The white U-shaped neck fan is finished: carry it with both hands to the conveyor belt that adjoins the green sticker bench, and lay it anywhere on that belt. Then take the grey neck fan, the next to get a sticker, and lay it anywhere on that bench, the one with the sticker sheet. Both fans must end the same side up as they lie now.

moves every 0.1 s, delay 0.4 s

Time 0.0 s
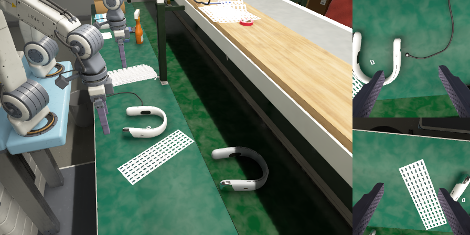C540 R447621388500600500474500597080e381530406 L443625491500600500474500597080e376532494

hold
R500502500 L500502500
R500507500e500507500 L500507500e500507500
R500515500e500515500 L500515500e500515500
R500523500e500523500 L500523500e500523500
R500530500e501527500 L500530500e501527500
R500533500e502528499 L500533500e502529500
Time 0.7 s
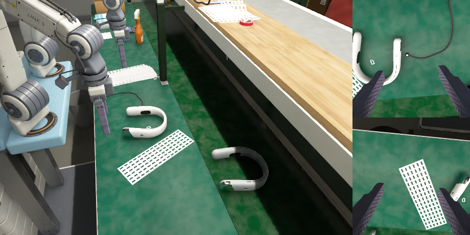C540 R447622388500600500474500597080e382530406 L443625491500600500474500597080e376532494

R500532500e501528500 L500532500e501529500
R500530500e500528500 L500530500e500528500
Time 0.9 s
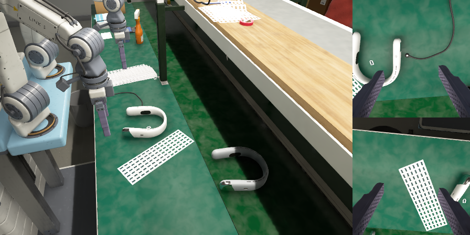C540 R447623388500600500474500597080e382531406 L443627491500600500474500597080e376534494

R500528500e500528500 L500528500e500528500
R500528500e500528500 L500528500e500528500
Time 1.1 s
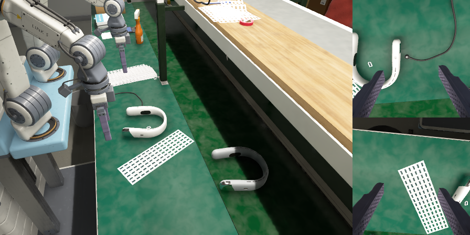C540 R447629388500600500474500597080e382535406 L443633491500600500474500597080e376538494

R500527500e500528500 L500527500e499528500
R500527500e500528500 L500528500e500528500
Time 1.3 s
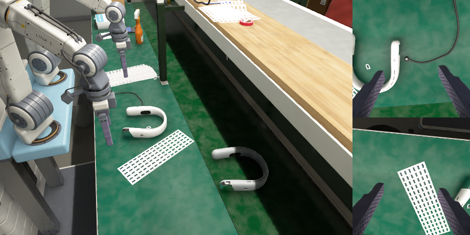C540 R447634388500600500474500597080e382540406 L443638491500600500474500597080e376542494

R500527500e499528500 L500527500e500528500
R500527500e499528500 L500527500e499528500
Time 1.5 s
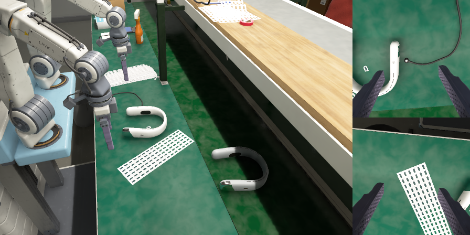C540 R447639388500600500474500597080e382545406 L443642491500600500474500597080e376547494

R500527500e499528500 L500527500e499528500
R500524500e498528500 L500524500e498528500
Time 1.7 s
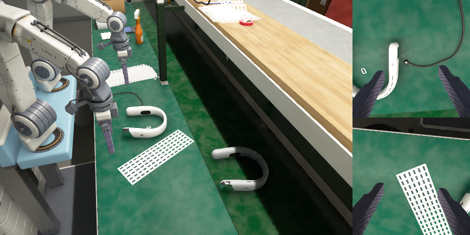C540 R447642388500600500474500597080e382549406 L443646491500600500474500597080e376551494

R500519500e497525501 L500518500e497524500
L500510500
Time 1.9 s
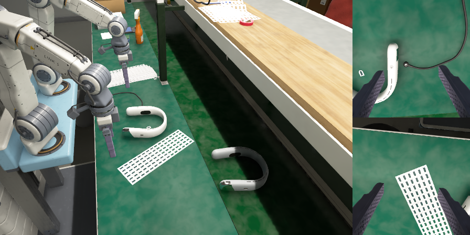C540 R447647388500600500474500597080e382553406 L443650491500600500474500597080e376556494

hold
hold
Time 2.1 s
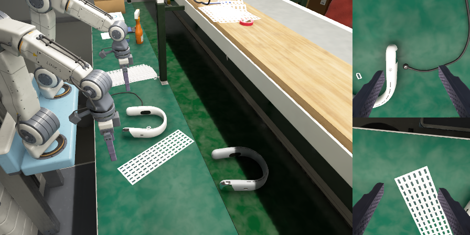C540 R447652388500600500474500597080e382558406 L443656491500600500474500597080e376560494

hold
R500504511501502499500 L501504498500501499500
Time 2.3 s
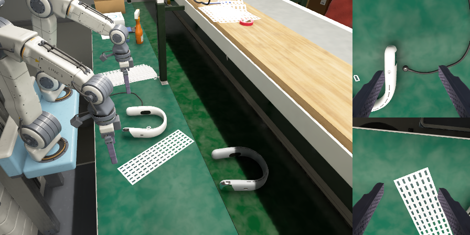C540 R447655388500600500474500597080e382562406 L443658491500600500474500597080e376565494

R501508524501504498495 L502506496500501498495
R502512540502507496500 L504509493500502496500
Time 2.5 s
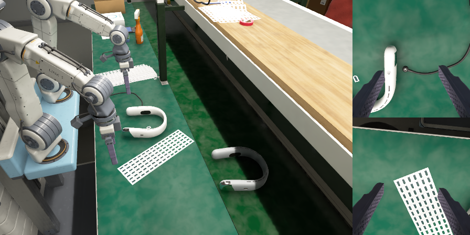C540 R447656388500600500474500597080e381564406 L443659491500600500474500597080e376566494

R502516552502509495493 L505511492499503495493
R502518559503511494500 L506513490499504493500
R502519563504512494494 L508515488499505492494
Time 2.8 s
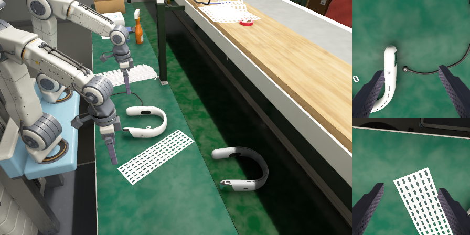C540 R447656388500600500474500597080e381564406 L443659491500600500474500597080e376566494

R503519564504512494500 L508516486499505491500
R503519564504512494493 L509517485499506491493
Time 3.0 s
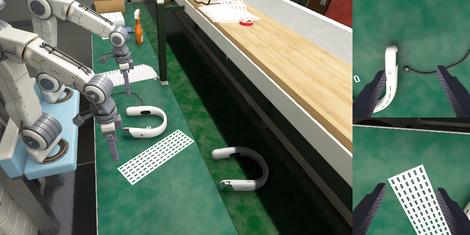C540 R447657392501600501476500597075e380564406 L443660490501600500475500597075e376566494

R503519564504512494500 L509517486499506491500
R502519564505512494500 L508516486499505491500
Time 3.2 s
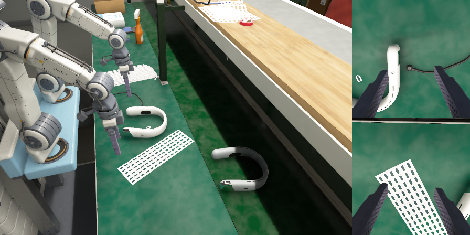C540 R448660403505600501483499599068e379564406 L445662488505600499477502597068e376566494

R502518560505511494500 L507514488499504492500
R502516552504509495500 L506511490500504494500
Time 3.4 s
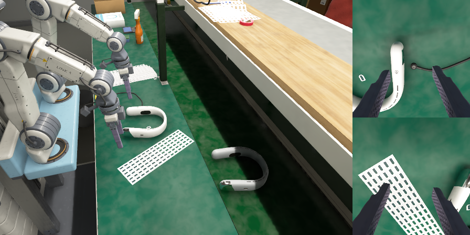C540 R449663413509600503490498599062e379564406 L446665486510600499480503598062e376566493

R501511536503506496500 L504507494500503496500
R501506520502503498497 L502504497500502498497
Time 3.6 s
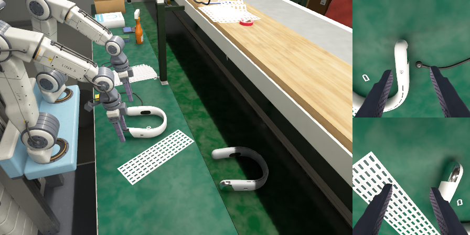C540 R449666423512599503496497600055e381564406 L447668484514599498483505598055e376566493

hold
hold
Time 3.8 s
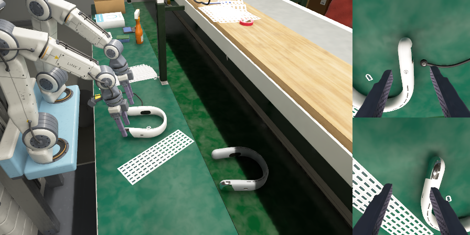C540 R450669430515599504501495600055e384564407 L448670482518598497485506599055e376566492

hold
hold
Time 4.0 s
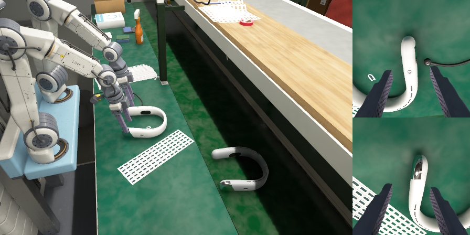C540 R450672440518598505506494600055e387564409 L449672480522598497488506599055e377567492

hold
hold
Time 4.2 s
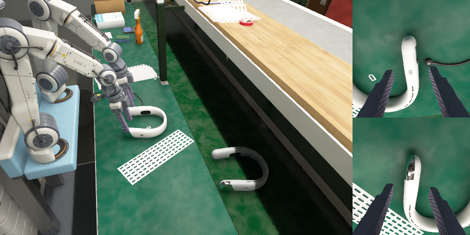C540 R450672441519598506507493599052e387565409 L449672480522597496489506599052e377567492

R501509501 L502509500
R502518501 L503518499
R503528502 L504528499
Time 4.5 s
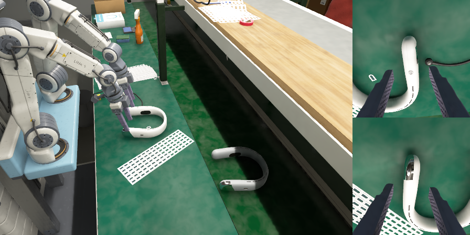C540 R450672442519598506507492599052e388565409 L449672480522597496489506599052e377567492

R504531502 L505532498
R503530502 L504531498
R503527501 L504527499
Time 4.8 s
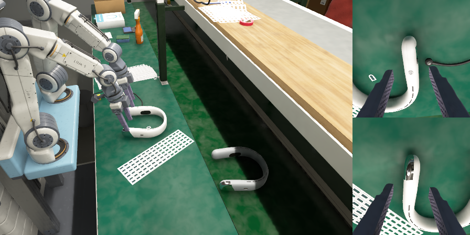C540 R450672442519598506507492599052e388565410 L450672480522597496489506599052e377567492

R502520501 L503520499
R502515501 L502514499
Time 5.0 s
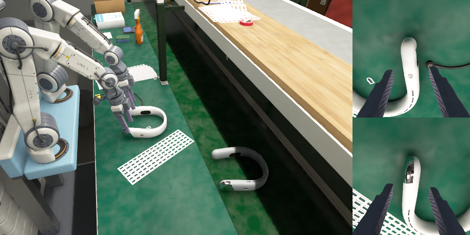C540 R451677442519598506507492599052e391565411 L450676480522597496489506599052e380568491

R501509501 L501509500
hold
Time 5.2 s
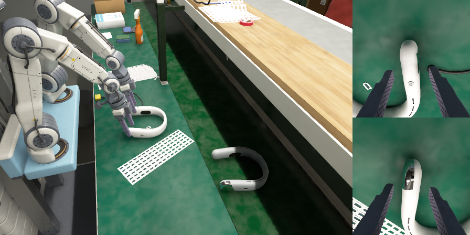C540 R451682442519598506507492599052e395566414 L451682480522597496489506599052e384569491

hold
R500500500500500500460 L500500500500500500460
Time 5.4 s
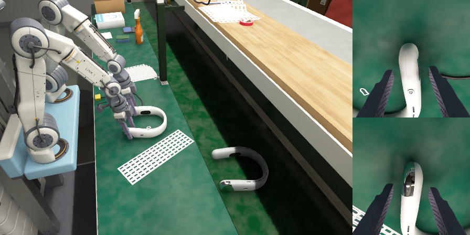C540 R452686442519598506507492599052e399567416 L452686479522597496489506599052e387570490

R500500500500500500460 L500500500500500500460
R500500500500500500468 L500500500500500500465
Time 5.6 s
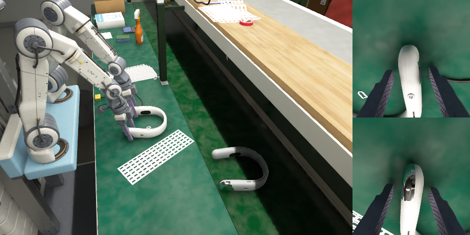C540 R452687443519598506507492599052e400567417 L452687479522597496489506599052e389571490

hold
R500498500 L500498500
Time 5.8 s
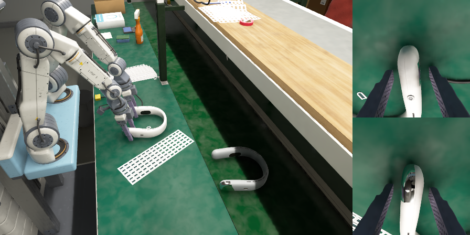C540 R452688443519598506507492599052e401567417 L452688479522597496489506599052e389571490

R500491500 L500491500
R500483500 L500483500
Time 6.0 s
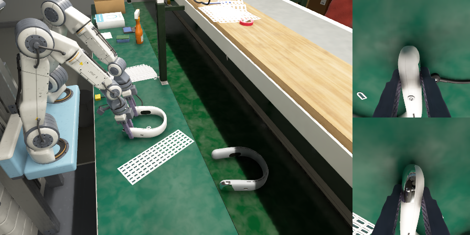C540 R452688443519598506507492599027e401567417 L452688479522597496489506599027e389571490

R500473499 L500473500
R500470500 L500470500
R500476500 L500476500
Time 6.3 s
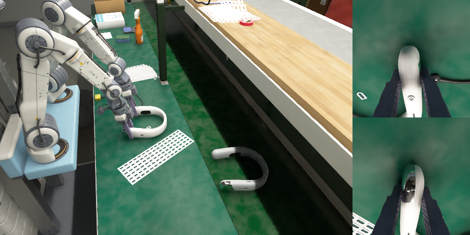C540 R452688443519598506507492599027e401567417 L452688479522597496489506599027e389571490

R500486500 L500486500
L500494500
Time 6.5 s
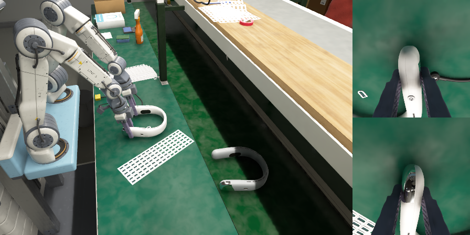C540 R452687443519598506507492599027e399567416 L452687479522597496489506599027e388570490

hold
hold
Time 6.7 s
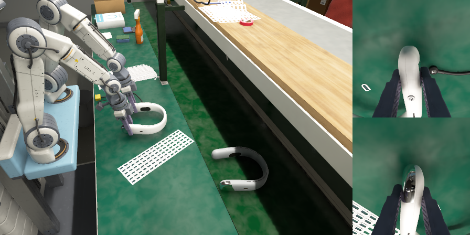C540 R452681443519598506507493599027e396566414 L452681479522597497489506599027e385569490

hold
R511500504500499500500 L510499504499499499500
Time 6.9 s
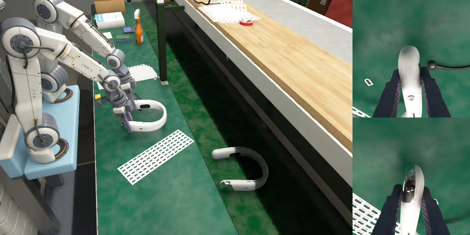C540 R452678443519598506507493599027e393565413 L452678479522597497489506599027e383568491

R524500509500497500500 L521500509499497499500
R541500516500495500500 L535500515499495500500
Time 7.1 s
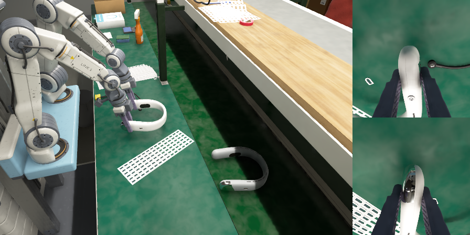C540 R452678443519598506508493599027e393565413 L452678479522597497489506599027e382568491

R553500520501494500500 L545499520499494500500
R561500523501493500500 L551499522499493499500
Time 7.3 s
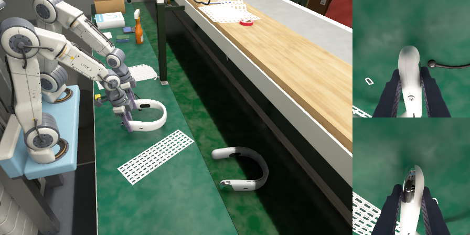C540 R452678443519598506508493599027e393565413 L452678479522597497489506599027e382568491

R564500525501493499500 L554499524499493499500
R564500525501493499500 L555499524499493498500
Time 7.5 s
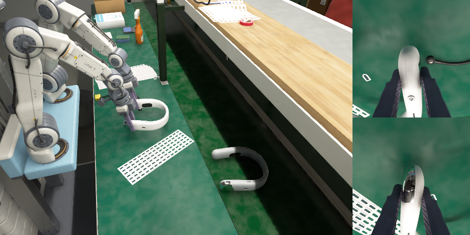C540 R455678443519598506507493600027e395566414 L454678480522597497488506599027e384569491

R565500526501494499500 L556499524499494498500
R565500526501494499500 L557499524499494499500
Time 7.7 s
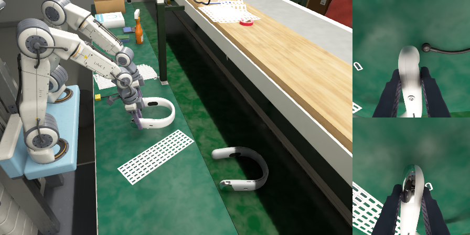C540 R465678447518598506503493600027e401567417 L463678484522598498483506598027e389571491

R565500526501494500500 L557499525499494499500
R564500527501495500500 L558499525499495499500
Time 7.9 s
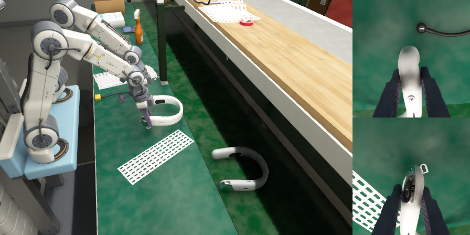C540 R472678450518598507499493600027e409570420 L469678487522598499480506598027e395574492

R564500527501495499500 L558499525499495498500
R562500527501496499500 L557499525499496498500
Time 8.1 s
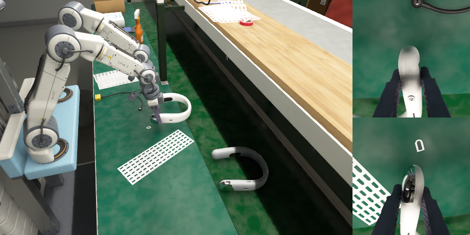C540 R485678455518598508495493600027e416574423 L480678491522598500476506597027e401577493

R560501526501496499500 L555500524499496498500
R553507523 L549506521499497499500
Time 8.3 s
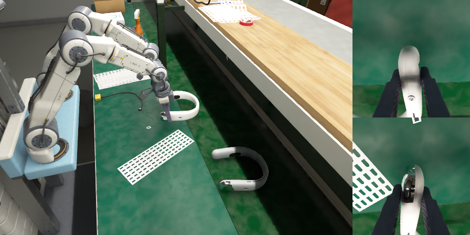C540 R496678459517598508491493599027e424579426 L489678495522598501472506596027e408582495

R545513519502497499500 L542513518499497499500
R533520514 L531520513
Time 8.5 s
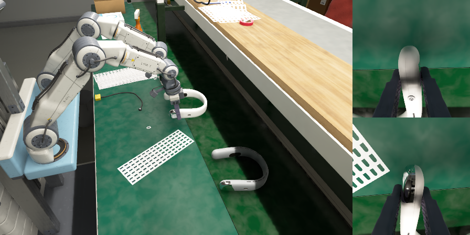C540 R506678463517598508489493599027e431586429 L499678499522598501470505595027e415588496

R523523510 L521523509
R514522507 L513522506
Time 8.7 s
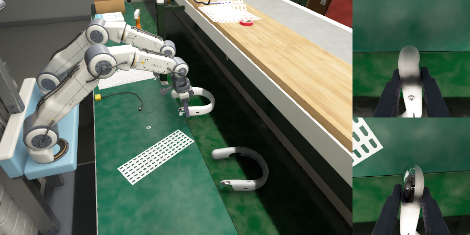C540 R513678466517598509487494599027e438593432 L505678502522598502468505595027e421595498

R508518504 L507518503
R504511502 L504511501
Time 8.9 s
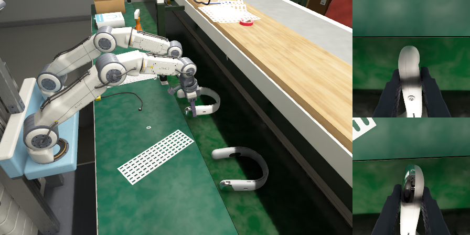C540 R522680470517598509485493599027e445602434 L514680506522598502466505594027e427603499

R502506501501500500500
hold
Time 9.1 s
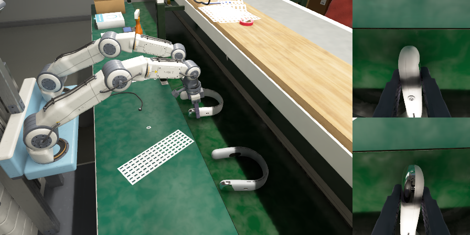C540 R525683471517598509485493599027e448609436 L517683507522598503466505594027e430609500

L500500500
L500500500498500499500
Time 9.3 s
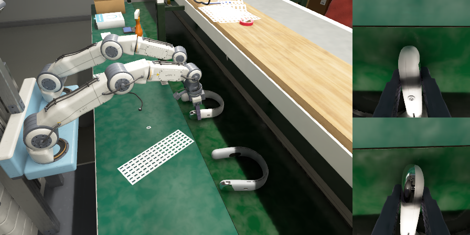C540 R527687472517598509484493599027e450612436 L518687508522597503466505594027e432612501

hold
hold
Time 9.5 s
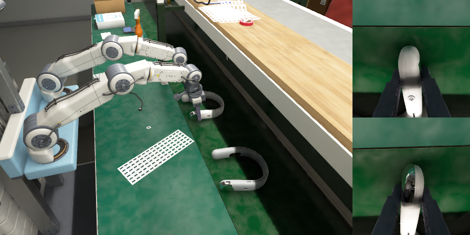C540 R527688472517598509484493599027e450613437 L519688508522597503466505594027e432613501

hold
R500500500501500501526 L500500500499500500526
hold
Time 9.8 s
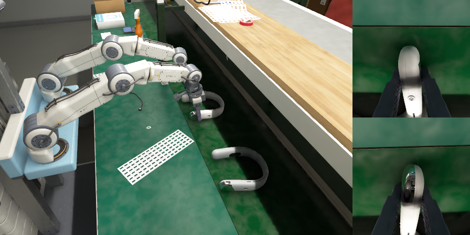C540 R527688472517598509484493599027e450613437 L519688508523597503466506594027e432613501

hold
R499500500501500500500
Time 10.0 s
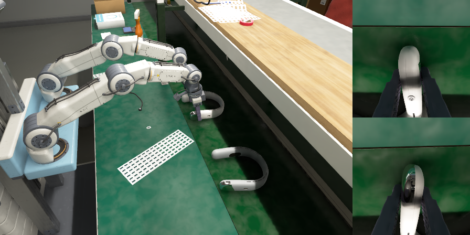C540 R527688472518598509484494599027e450613437 L519688508523597502466506594027e432613501

hold
hold
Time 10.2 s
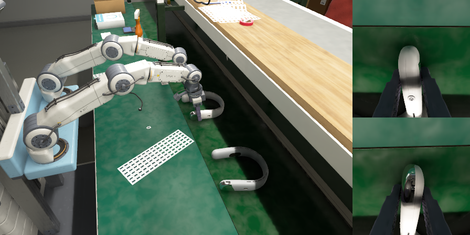C540 R527688472518598509484494599029e450613437 L519688508523597502466506594027e432613501

hold
hold
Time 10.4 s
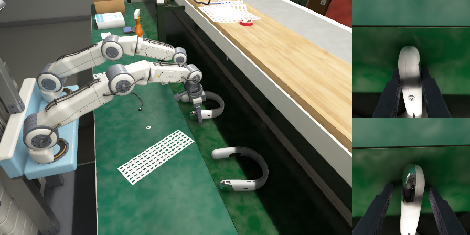C540 R527688472517598510484493598053e450614437 L519688508523597502466506594027e432613501

R499491500 L499493499
R497476498 L497481499
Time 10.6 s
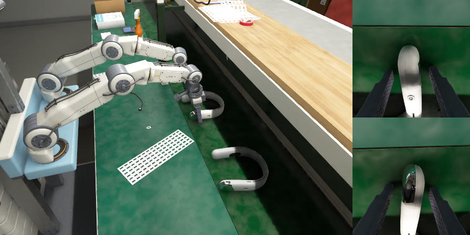C540 R527688472517598510484492598053e450613436 L519688508523597502466506594053e432613501

R498462491500500499500 L491468500
R502454479499500497500 L484457501
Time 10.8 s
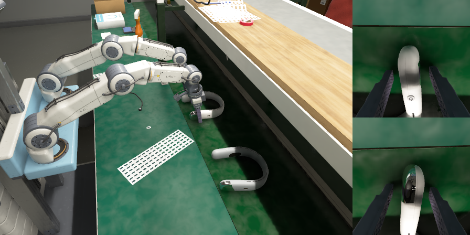C540 R527688472517598510484492598053e450613436 L519688508523597502466507594053e432613501

R509461464498500495500 L472458504
R518474450497500493500 L460465507
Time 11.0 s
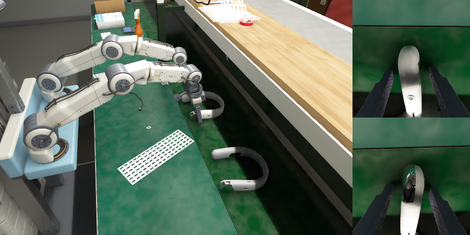C540 R527688472517598510484492598053e450613436 L519688508523597502466507594053e432613501

R524488440497499491500 L450476509
R528496435497499490500 L444485510
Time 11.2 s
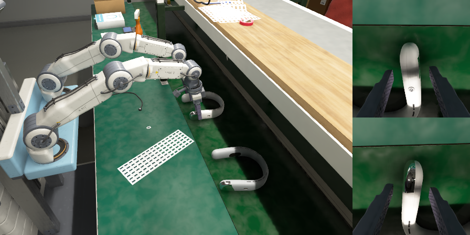C540 R527683472517598511484492598053e449610436 L518684508523597502466507594053e431610501

R529498433497499490500 L445490510
R530499432496499490500 L451493509
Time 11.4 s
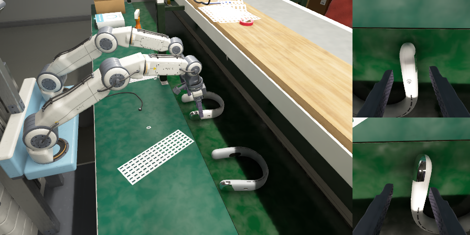C540 R528674465521597509484494599053e447606433 L513675509523597502466507594053e427604501

R530499432496499490500 L463495506
R530499433496499489500 L478497504
